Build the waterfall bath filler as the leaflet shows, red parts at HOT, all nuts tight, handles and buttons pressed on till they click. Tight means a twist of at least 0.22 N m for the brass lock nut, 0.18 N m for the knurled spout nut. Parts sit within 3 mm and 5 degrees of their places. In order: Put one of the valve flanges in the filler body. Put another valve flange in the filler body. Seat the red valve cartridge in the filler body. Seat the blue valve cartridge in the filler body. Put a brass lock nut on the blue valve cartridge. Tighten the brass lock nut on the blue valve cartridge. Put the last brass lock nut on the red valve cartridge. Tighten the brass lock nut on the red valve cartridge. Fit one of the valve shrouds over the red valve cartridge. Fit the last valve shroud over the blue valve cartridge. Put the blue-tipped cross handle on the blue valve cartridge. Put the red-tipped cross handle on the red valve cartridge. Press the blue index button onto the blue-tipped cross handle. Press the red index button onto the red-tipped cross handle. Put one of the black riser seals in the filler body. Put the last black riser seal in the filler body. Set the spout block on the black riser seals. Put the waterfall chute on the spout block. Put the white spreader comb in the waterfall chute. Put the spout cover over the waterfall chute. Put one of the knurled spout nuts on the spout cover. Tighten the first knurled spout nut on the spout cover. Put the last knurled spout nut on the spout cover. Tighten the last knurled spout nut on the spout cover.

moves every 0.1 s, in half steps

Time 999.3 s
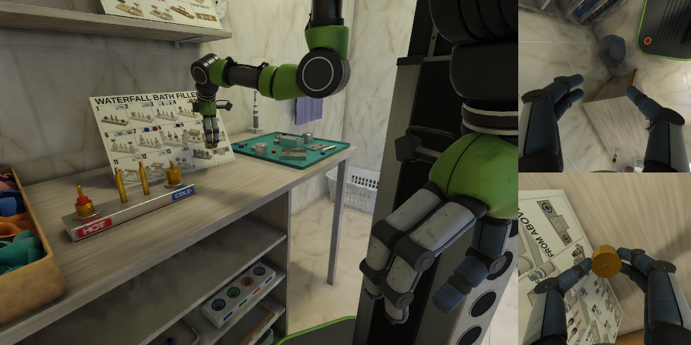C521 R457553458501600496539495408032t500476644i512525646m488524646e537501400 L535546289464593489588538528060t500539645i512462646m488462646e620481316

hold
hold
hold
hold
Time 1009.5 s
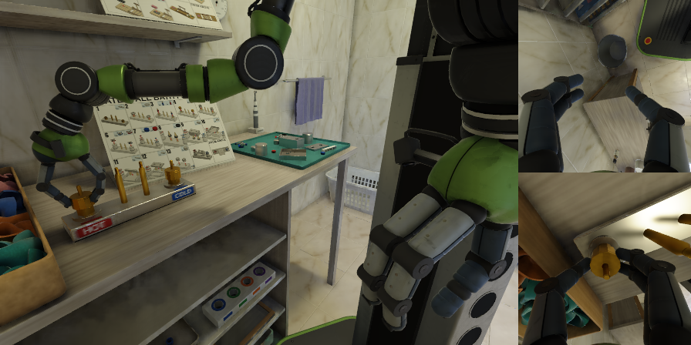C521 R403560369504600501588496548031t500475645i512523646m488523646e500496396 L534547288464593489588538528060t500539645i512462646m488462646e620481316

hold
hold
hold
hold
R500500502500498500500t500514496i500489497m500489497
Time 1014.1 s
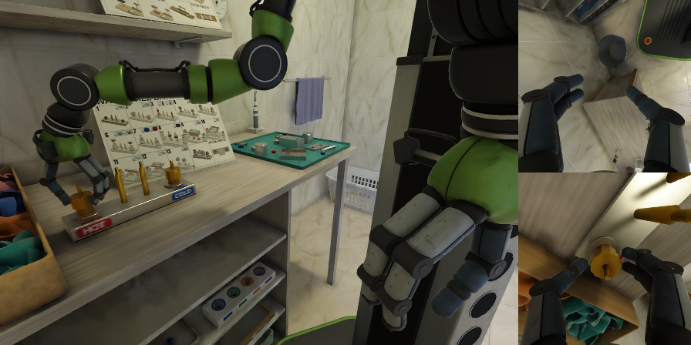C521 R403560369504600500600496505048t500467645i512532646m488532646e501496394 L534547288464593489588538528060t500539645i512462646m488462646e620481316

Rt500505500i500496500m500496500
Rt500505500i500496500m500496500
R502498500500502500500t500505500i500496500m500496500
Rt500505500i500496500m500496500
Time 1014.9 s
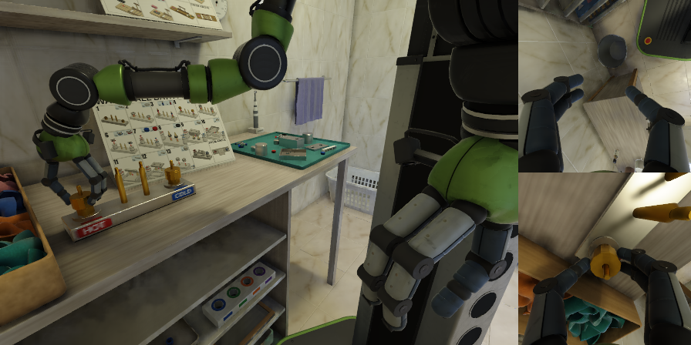C521 R403560369504600500600496503037t500473646i512526646m488527646e501496394 L534547288464593489588538528060t500539645i512462646m488462646e620481316

R502500500500532500500t500522493i500486496m500484496
R504500500500564500500t500518493m500486496
R504500502500600500500t500518494i500486496m500487496
R504498502500626500500t500520492i500484495m500485495
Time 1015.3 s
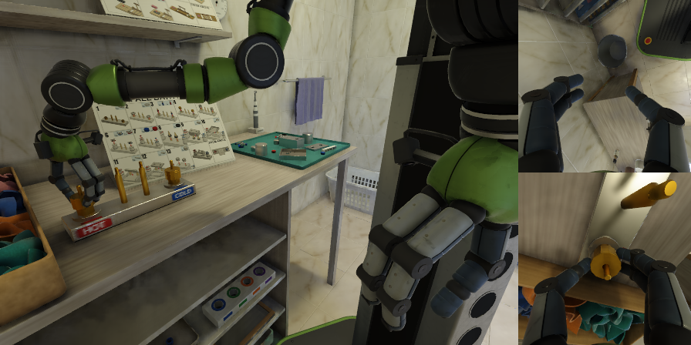C521 R403561369504600498594495467032t500475645i512524646m488525646e499495393 L534547288464593489588538528060t500539645i512462646m488462646e620481316

R504498502502642500500t500524491i500483495m500483495
R504498500502650500500t500526489i500481493m500481494
R504498500502652500500t500527488i500480493m500480493
R504498500504652500500
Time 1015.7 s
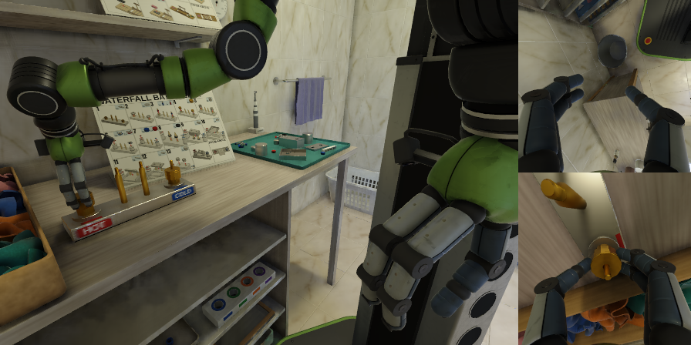C521 R403561370502600495540495409032t500476644i512524646m488525646e490490387 L534547289464593489588538528060t500539645i512462646m488462646e620481316

R504498500504652500500
R504498500502652498500
R504498500502652498500
R504498500502652498500
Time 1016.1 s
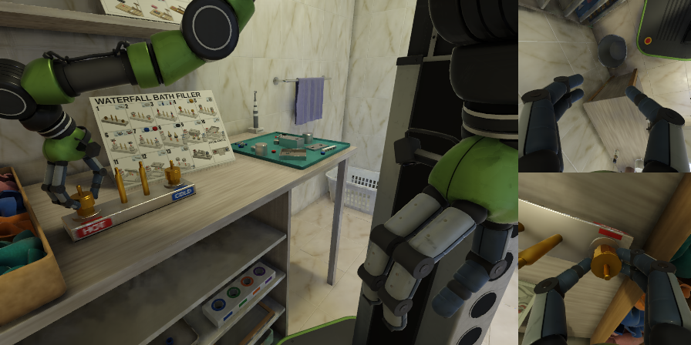C521 R403561370498600496459495409031t500476644i512524646m488525646e477482384 L534547288464593489588538528060t500539645i512462646m488462646e620481316

R504498498502652498500
R502498498500652498500
R502498498498652498500
R502498500498652498500
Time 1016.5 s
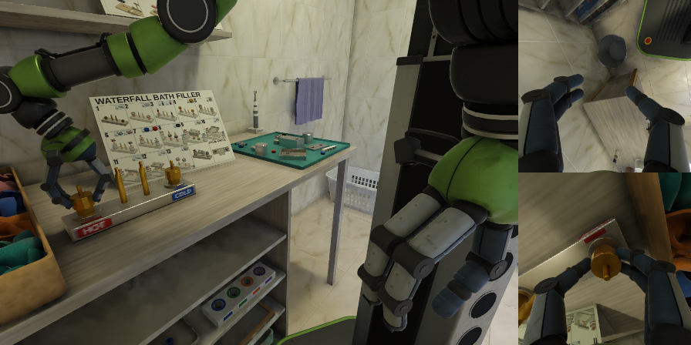C521 R403561369495600499405495469031t500476644i512524646m488525646e468474385 L534547288464593489588538528060t500539645i512462646m488462646e620481316

R502498500498652498500
R502498500498654498500
R500498500498654498500
R500498500496654500500
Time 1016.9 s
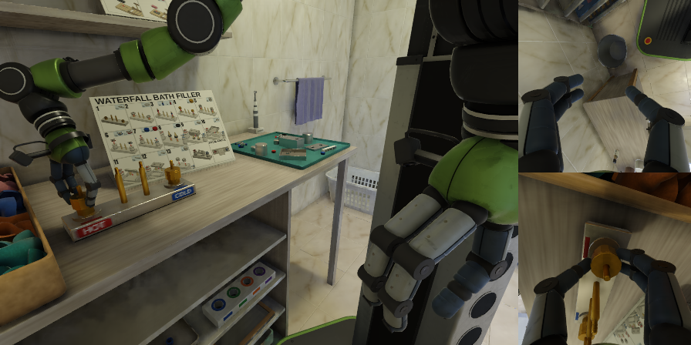C521 R403561369496600504414495550031t500476644i512524646m488525646e470478391 L534547288464593489588538528060t500539645i512462646m488462646e620481316

R500498500496652500500
R500498500496652500500
R500498502496652500500
R500498502498654502500
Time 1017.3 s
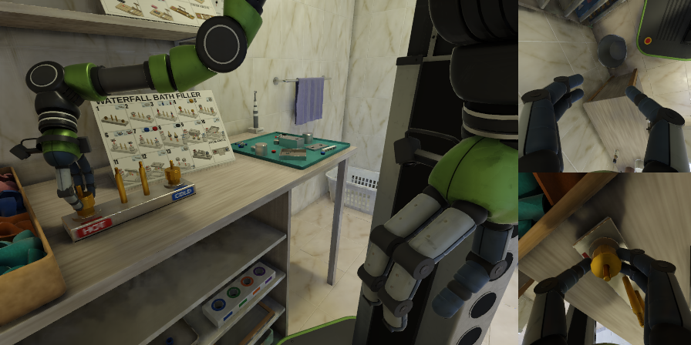C521 R403561369500600505479495598032t500476644i512524646m488525646e482487396 L534547288464593489588537528060t500539645i512462646m488462646e620481316

R502498502498654502500
R502498502498654502500
R502498502498652504500
R502498502498640504500
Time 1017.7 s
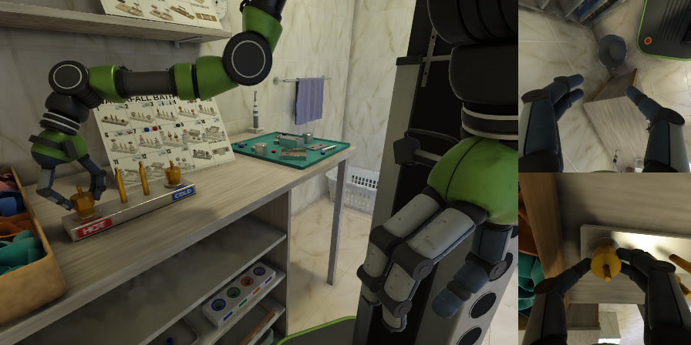C521 R403561369504600504559494580032t500475644i512524646m488524646e494494397 L534547288464593489588537528060t500539645i512462646m488462646e620481316

R502498502498616504500
R502498502498584504500
R502498500500548504500
hold
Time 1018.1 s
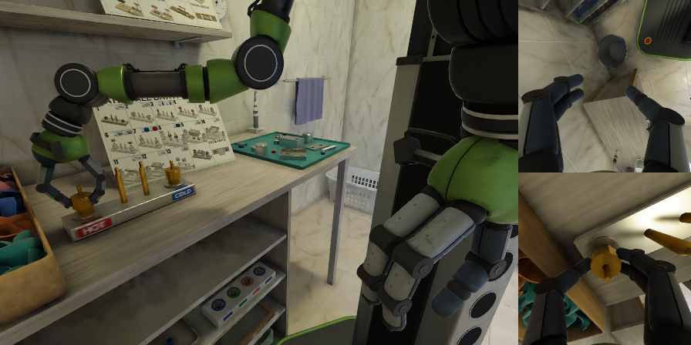C521 R403561369504600502588496547032t500475644i512524646m488524646e500496396 L534547288464593489588538528060t500539645i512462646m488462646e620481316

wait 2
Rt500526489i500479492
Rt500520493i500484495m500485495
Rt500507498i500494499m500495499
R502496500500496500500t500499500i500501500m500501500
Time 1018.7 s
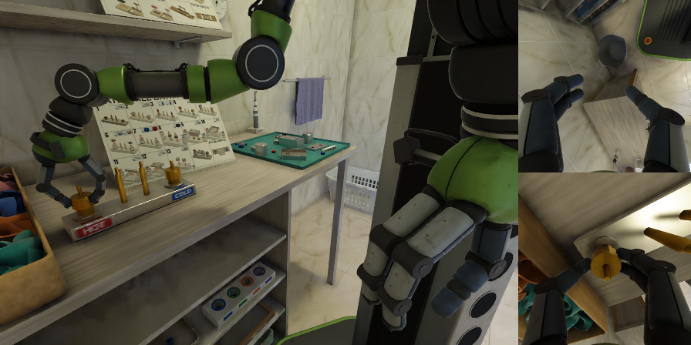C521 R403561369504600502589496545033t500474644i512524646m488525646e500496396 L534547289464593489588538528060t500539645i512462646m488462646e620481316

R502496500500476500500t500498500i500502500m500502500
R502498500500452500500t500497500i500503500m500503500
R502498500500414500500t500497500i500504500m500504500
R504498500498384500500t500492500i500508500m500508500
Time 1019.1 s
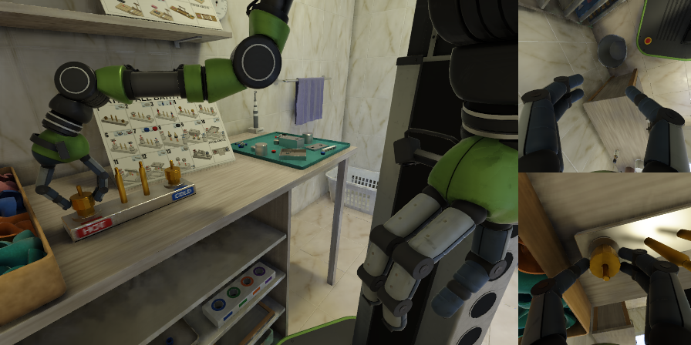C521 R403561369503600504572495570041t500470645i512528646m488529646e498495396 L534547288464593489588538528060t500539645i512462646m488462646e620481316

R502498498498362500500t500491500
R502496498496354500500t500494500
R500496498496350500500t500498501
R500496498496348500500
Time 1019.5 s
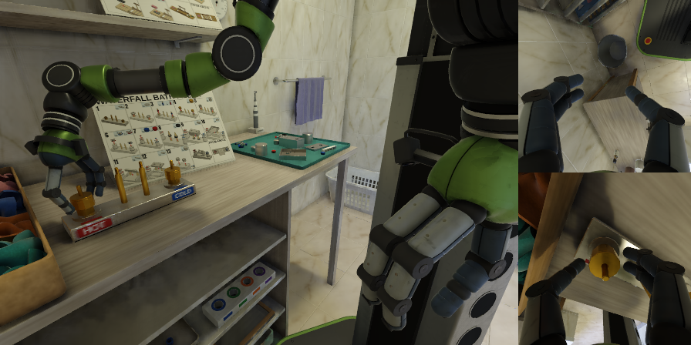C521 R403561369500600505500495600054t500463645i512534646m488535646e489491397 L534547288464593489588538528060t500539645i512462646m488462646e620481316

R502496498498348500500
R504496498498348500500
R504496500498348498500
R504496500500350496500
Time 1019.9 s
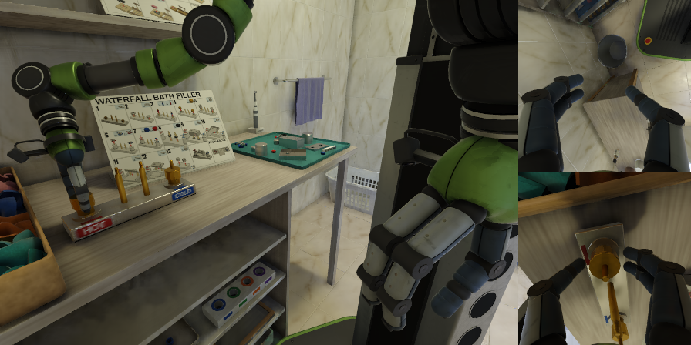C521 R403561369496600503425495566054t500464646i512534646m488535646e476483394 L534547288464593489588538528060t500539645i512462646m488462646e620481316

R504496502500350496500
R506496500500350498500
R504496502500348498500
R504496500502348498500
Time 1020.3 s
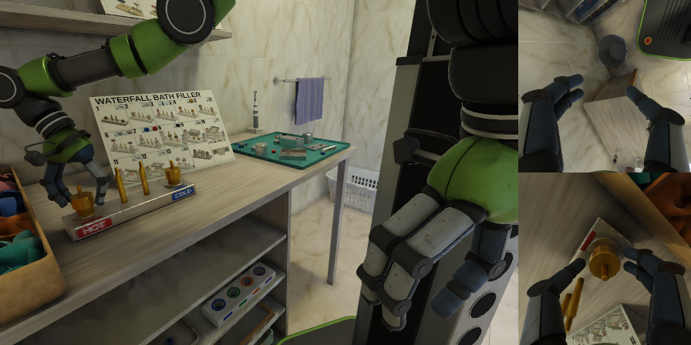C521 R403561369495600498401495489054t500464646i512534646m488535646e467474388 L534547288464593489588538528060t500539645i512462646m488462646e620481316

R504496502502348498500
R504496502504348500500
R504498502504348500500
R502498504504350500500
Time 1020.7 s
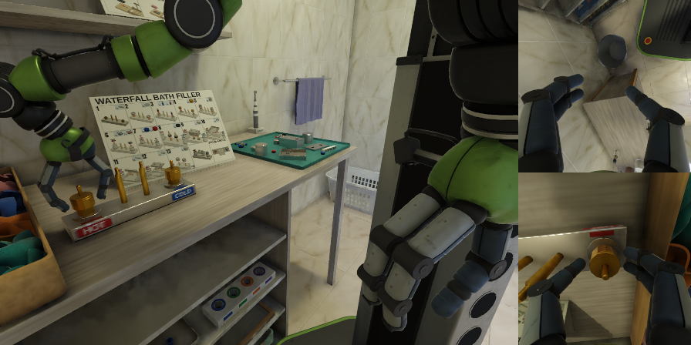C521 R403561369498600495442495419054t500464646i512534646m488535646e471477384 L534547288464593489588538528060t500539645i512462646m488462646e620481316

R500498502504350500500
R500498502502348502500
R500498502502348502500
R500498502502348502500
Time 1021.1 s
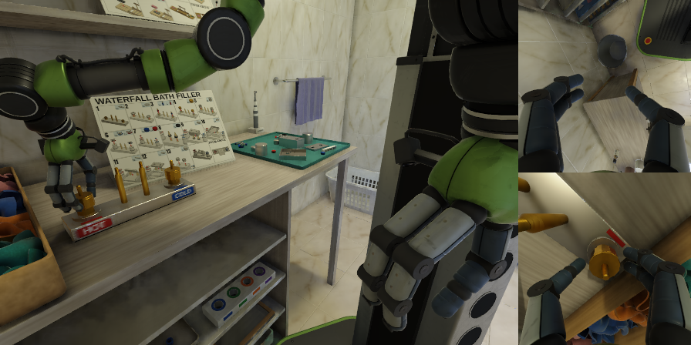C521 R403561369502600495521495402054t500464646i512534646m488535646e483486385 L534547288464593489588538528060t500539645i512462646m488462646e620481316

R500496502502348504500
R500496502502348504500
R500496502500348504500
R500498500500352504500
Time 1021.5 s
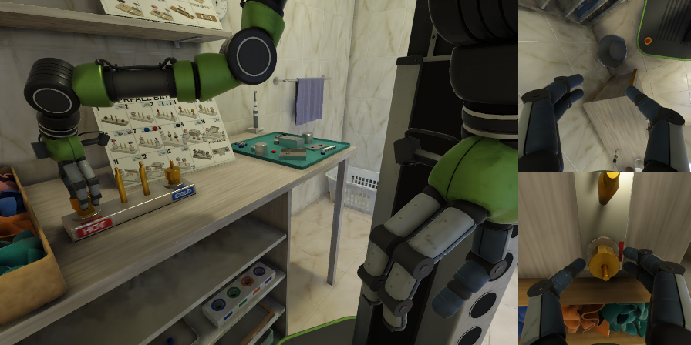C521 R403561369506600498587494451054t500464646i512534646m488535646e495493390 L534547288464593489588538528060t500539645i512462646m488462646e620481316

R498498500500372506500
R496496500498400506500
R496496502498436506500
hold
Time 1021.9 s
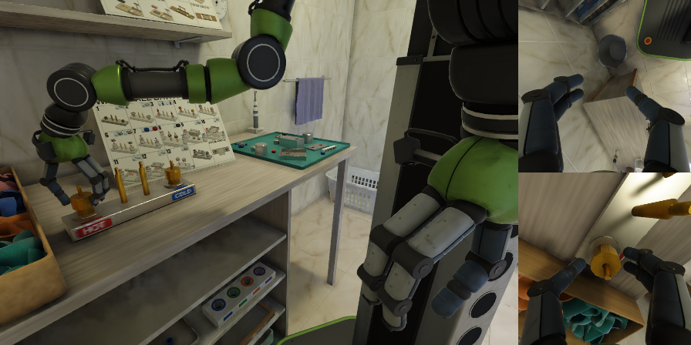C521 R402561369504600500600496502054t500464646i512534646m488535646e500496394 L534547288464593489588538528060t500539645i512462646m488462646e620481316

hold
R502498500
hold
R504498500500500500500
Rt500505500i500495501m500496501
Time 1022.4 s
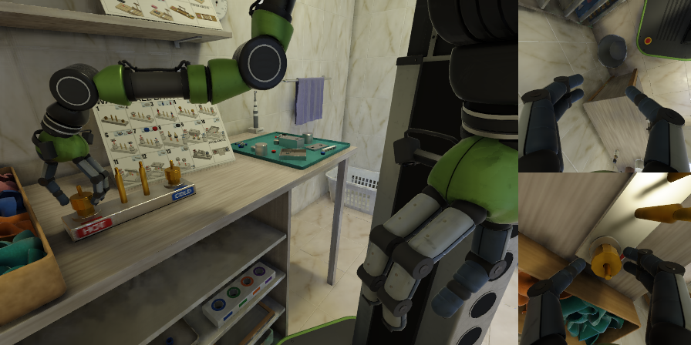C521 R402560369503600500600497505054t500464646i512534646m488535646e501496394 L534547288464593489588538528060t500539645i512462646m488462646e620481316

hold
R502500500t500505500i500495500m500495500
R502500500500502500500t500505500i500494500m500495500
Rt500505500i500494500m500495500
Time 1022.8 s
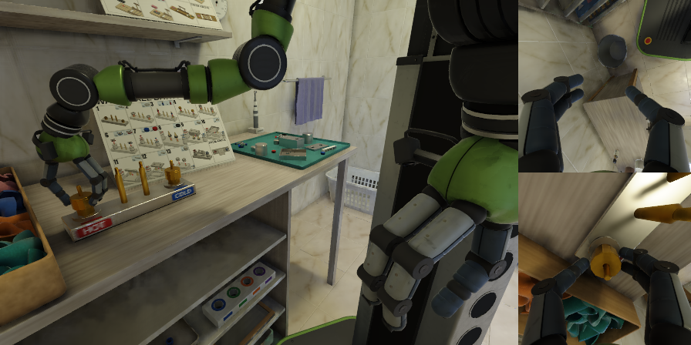C521 R402561369504600500600496504041t500470646i512528647m488529647e501496394 L534547288464593489588538528060t500539645i512462646m488462646e620481316

Rt500505500i500495500m500495500
R502498500500502500500t500505500i500494500m500495500
Rt500501500i500499500m500499500
R502498500500502500500t500511497i500491498m500492498
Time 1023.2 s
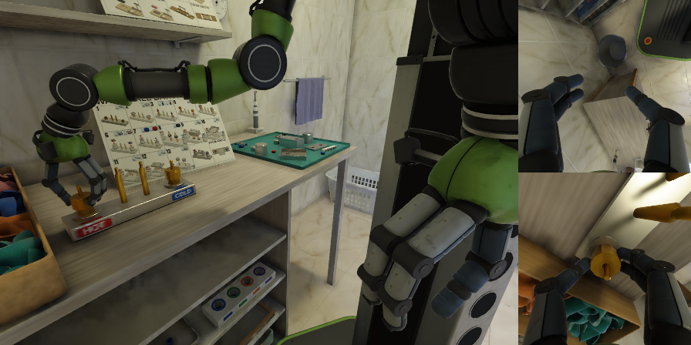C521 R403561369504600500600496503036t500473646i512525647m488527647e501496394 L534547288464593489588538528060t500539645i512462646m488462646e620481316

R502498500500502500500t500522492i500483494m500484495
R502498500500514500500t500529487i500476491m500477492
R502498500500532500500
R502498502500564500500t500528488i500476491m500478492
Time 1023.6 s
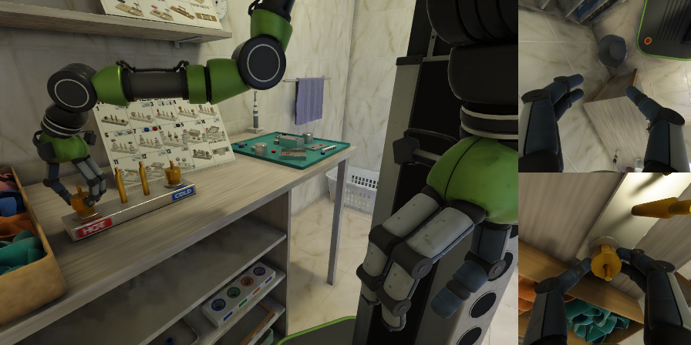C521 R402561369504600500600496493032t500476645i512524647m488525646e500496394 L534547288464593489588537528060t500539645i512462646m488462646e620481316

R504498502500598500500
R504498502500626500500
R504498502502642500500
R504498500502650500500
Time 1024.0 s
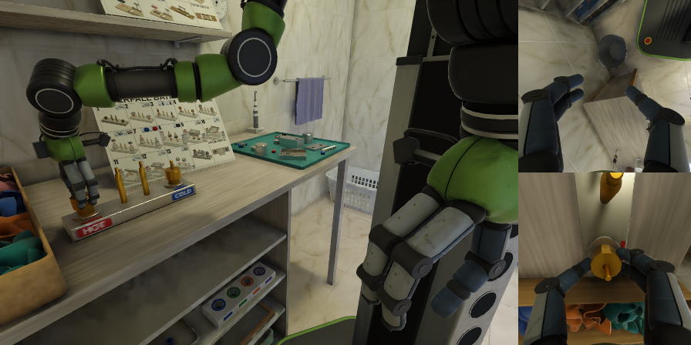C521 R403561370504600496574495433032t500476645i512524647m488525646e495493390 L534547289464593489588538528060t500539645i512462646m488462646e620481316

R504498500504652500500
R504496500504652500500
R504496500504652500500
R504496500502652500500
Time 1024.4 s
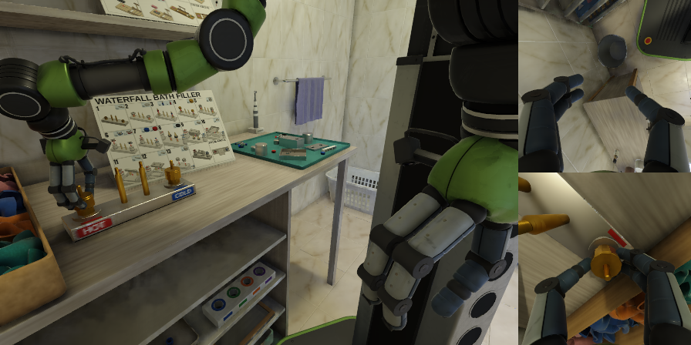C521 R403561370500600495510495401032t500476645i512524647m488525646e483486385 L534547289464593489588538528060t500539645i512462646m488462646e620481316

R504496500502652498500
R502496498500652498500
R502496498500652498500
R502496498500652498500
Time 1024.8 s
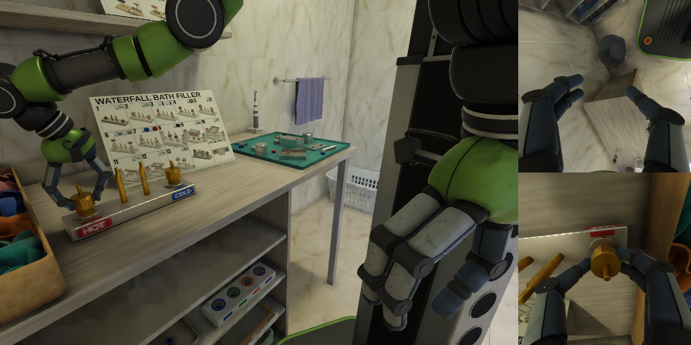C521 R403561369496600497426495433032t500475645i512524646m488525646e471477383 L534547288464593489588538528060t500539645i512462646m488462646e620481316

R502496498500652498500
R502496498498652498500
R500496500498652498500
R500496500498654498500
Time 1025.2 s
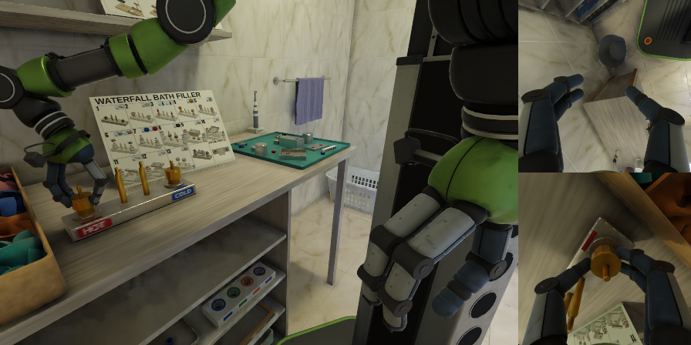C521 R403561369496600501401495510032t500475645i512524646m488525646e467474388 L534547288464593489588538528060t500539645i512462646m488462646e620481316

R500496500498654500500
R500496500498654500500
R500498500496652500500
R500498500496652502500
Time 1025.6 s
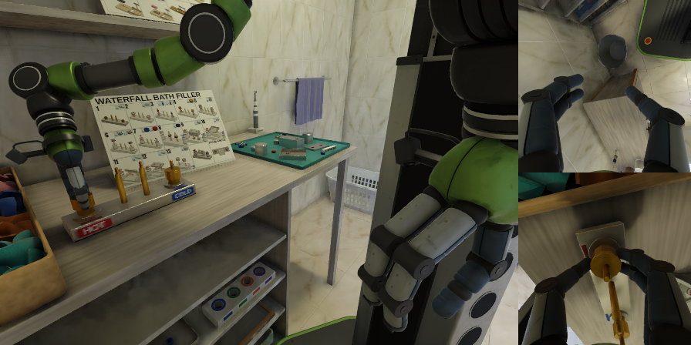C521 R403561369498600505433495574032t500475645i512524646m488525646e475482394 L534547288464593489588538528060t500539645i512462646m488462646e620481316

R500498500496652502500
R500496502498654502500
R500498502498654502500
R500498502498654502500
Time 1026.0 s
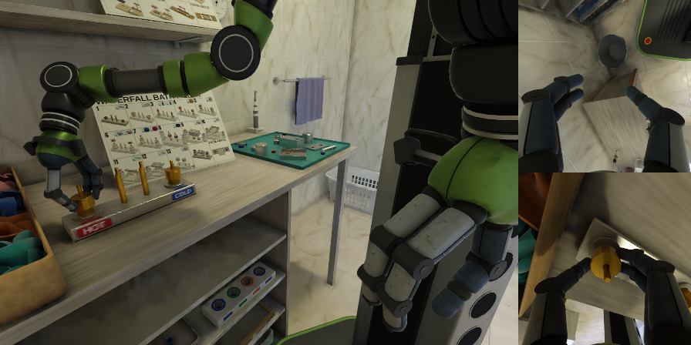C521 R403561369502600505521495598032t500475645i512524646m488525646e488491397 L534547288464593489588537528060t500539645i512462646m488462646e620481316

R500498502498652504500
R500496502498640504500
R502496502500616504500
R500496502500584504500
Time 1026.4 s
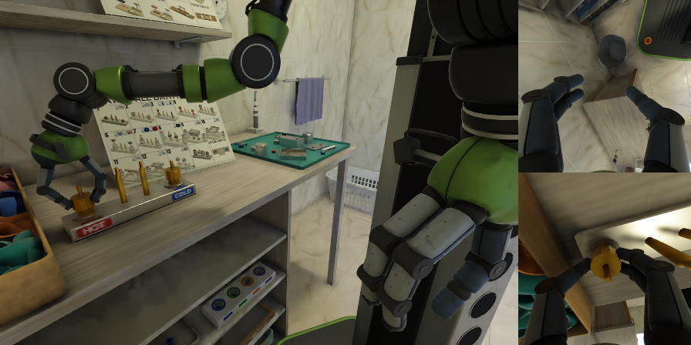C521 R403561369504600502581495558032t500475645i512524646m488525646e498495396 L534547288464593489588537528060t500539645i512462646m488462646e620481316

R502496500500548504500
hold
hold
hold
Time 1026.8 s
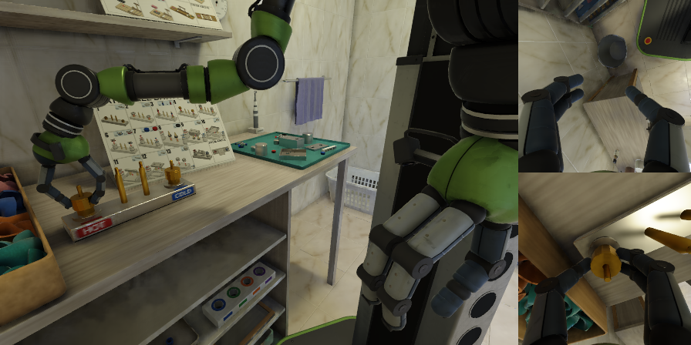C521 R403561369503600502589496545032t500475645i512524646m488525646e500496396 L534547289464593489588537528060t500539645i512462646m488462646e620481316

hold
Rt500521492i500482494m500483495
R502496502500496500500t500507498i500494499m500494499
R502496502500476500500t500499500i500501500m500501500
R502496500500452500500t500498500i500502500m500502500
R504498500500414500500t500498500i500503500m500503500
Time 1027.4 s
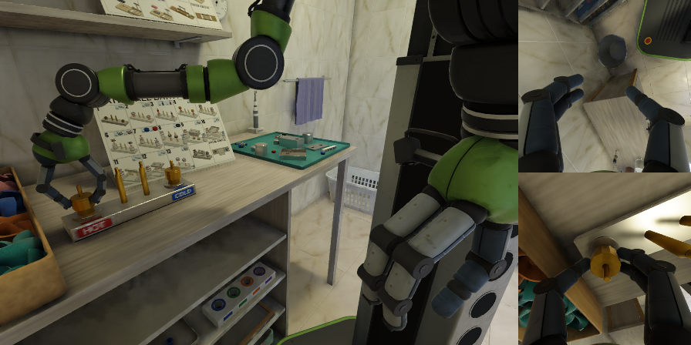C521 R403561369503600502584496554036t500473645i512526647m488526646e499496396 L534547288464593489588538528060t500539645i512462646m488462646e620481316

R504498500500384500500t500497500i500504500m500504500
R504498498498362500500t500492500i500509500m500508500
R502498498498354500500t500491500
R500496498496350500500t500494500
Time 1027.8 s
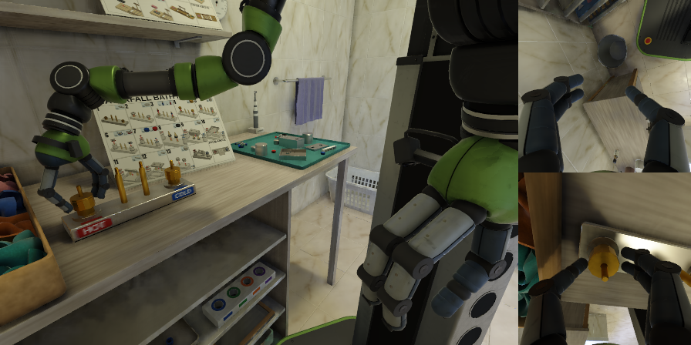C521 R403561369502600505531495595050t500465645i512533647m488533646e492493397 L534547288464593489588538528060t500539645i512462646m488462646e620481316

R500496498496350500500t500498500
R502496498496350500500t500501500
R504496500498350498500
R504496500500350498500
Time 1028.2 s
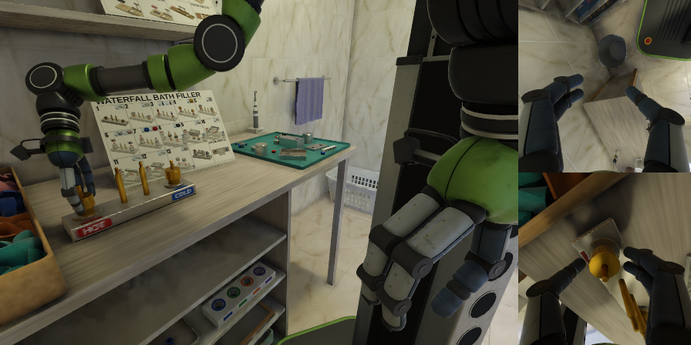C521 R403561369497600504450495587054t500464645i512535647m488535646e479485395 L534547288464593489588538528060t500539645i512462646m488462646e620481316

R504496500500350498500
R504496500500350498500
R506496500500348498500
R506496500502348498500
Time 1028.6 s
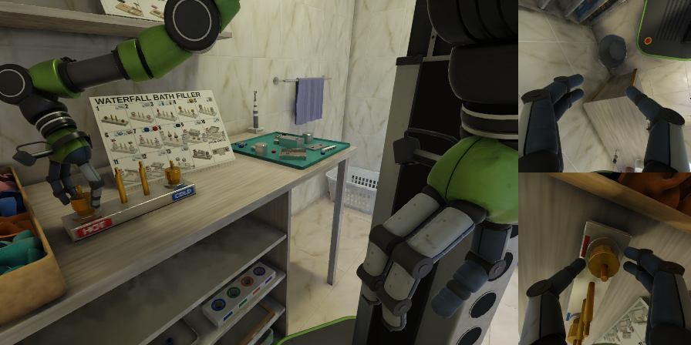C521 R403561369495600500402495522054t500464645i512535647m488535646e468476390 L534547288464593489588538528060t500539645i512462646m488462646e620481316

R504496502502350498500
R504496502502350498500
R502496502504354498500
R504498502504372498500
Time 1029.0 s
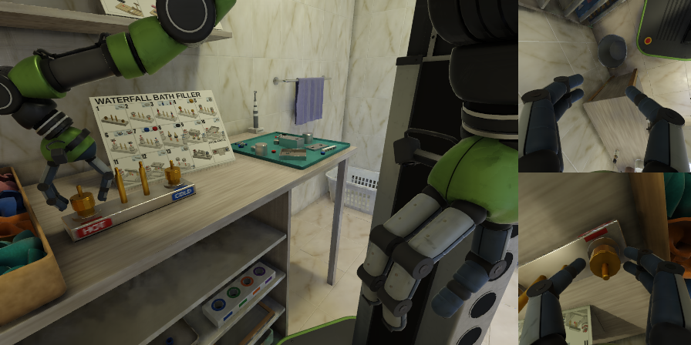C521 R403561369497600496418495443054t500464645i512535647m488535646e468475384 L534547288464593489588538528060t500539645i512462646m488462646e620481316

R502498504504398500500
R504498502502434500500
R502498502
hold
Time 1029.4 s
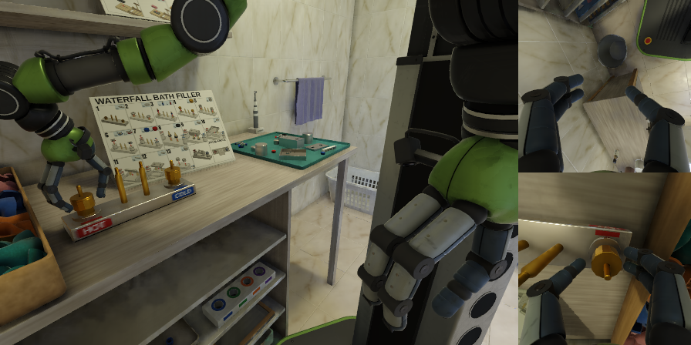C521 R403561370499600496452496413054t500464645i512535647m488535646e473479383 L534547288464593489588538528060t500539645i512462646m488462646e620481316

hold
hold
hold
Rt500505500i500495500m500495500
hold
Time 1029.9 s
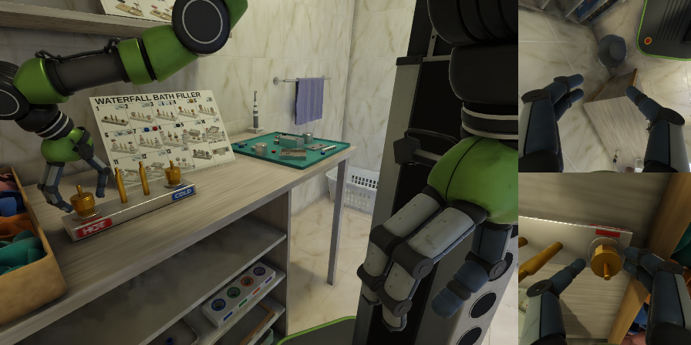C521 R403561370499600496453496412052t500465645i512534647m488534646e474479383 L534547288464593489588538528060t500539645i512462646m488462646e620481316

R502498500500502500500t500505500i500495500m500495500
Rt500505500i500494500m500495500
Rt500505500i500495500m500495500
R502498500500502500500t500504500i500494500m500495500
